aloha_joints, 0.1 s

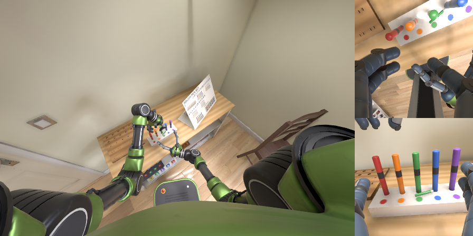R joints -17 -16 79 110 -56 -33, 458 10 130, 89 46 0, 46 -89 0, 126, tips 0 -73 146, 12 72 147, -12 72 147. L joints -14 10 106 35 -106 114, 490 75 213, 0 11 -99, -5 -99 -11, 38, tips 0 28 145, 12 -27 147, -12 -27 147. Torso joints 747. Base. Camera 101 -11 940, 54 -8 -84, -15 -99 0
[-0.237, 0.170, 1.859, 0.605, -1.855, 1.982, 0.30, 0.000, 0.028, 0.145, 0.012, -0.027, 0.147, -0.012, -0.027, 0.147, -0.295, -0.279, 1.382, 1.925, -0.971, -0.579, 1.00, 0.000, -0.073, 0.146, 0.012, 0.072, 0.147, -0.012, 0.072, 0.147, 0.747, 0.000, 0.000, 0.000]

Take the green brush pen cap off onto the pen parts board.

[-0.247, 0.263, 1.702, 0.624, -1.855, 1.866, 0.23, 0.000, 0.024, 0.145, 0.012, -0.023, 0.147, -0.012, -0.023, 0.147, -0.305, -0.205, 1.273, 1.933, -0.963, -0.597, 0.84, 0.000, -0.062, 0.146, 0.012, 0.061, 0.147, -0.012, 0.061, 0.147, 0.747, 0.000, 0.000, 0.000]
